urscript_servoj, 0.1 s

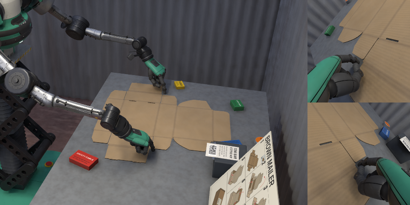R joints 56 24 -30 37 62 -52 -41, 668 -293 787, 0 2 -100, 88 48 1, 0, tips 33 78 94, 29 110 122, 5 40 64, -10 38 59, -22 37 54. L joints 43 24 -30 64 41 -55 -10, 638 215 790, 0 1 -100, -93 37 0, 0, tips 33 -78 94, 29 -110 121, 6 -40 64, -10 -38 59, -22 -38 54. Torso joints 281. Base. Camera 899 -1416 1727, -14 84 -53, 98 19 4
servoj([0.9789, 0.4147, -0.5282, 0.6394, 1.0906, -0.9068, -0.7158]) # right
rq_move(255) # right
set_thumb([0.033, 0.078, 0.094]) # right
set_index([0.029, 0.110, 0.122]) # right
set_middle([0.005, 0.040, 0.064]) # right
set_ring([-0.010, 0.038, 0.059]) # right
set_little([-0.022, 0.037, 0.054]) # right
servoj([0.7487, 0.4159, -0.5196, 1.1225, 0.7122, -0.9601, -0.1692]) # left
rq_move(255) # left
set_thumb([0.033, -0.078, 0.094]) # left
set_index([0.029, -0.110, 0.121]) # left
set_middle([0.006, -0.040, 0.064]) # left
set_ring([-0.010, -0.038, 0.059]) # left
set_little([-0.022, -0.038, 0.054]) # left
set_torso([0.281])
set_base([0.000, 0.000, 0.0000])

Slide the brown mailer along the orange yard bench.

servoj([0.9853, 0.4098, -0.5321, 0.6254, 1.0865, -0.9083, -0.7170]) # right
set_thumb([0.033, 0.078, 0.095]) # right
set_index([0.028, 0.109, 0.122]) # right
set_middle([0.005, 0.040, 0.065]) # right
servoj([0.7495, 0.4143, -0.5200, 1.1186, 0.7123, -0.9586, -0.1707]) # left
set_thumb([0.032, -0.078, 0.095]) # left
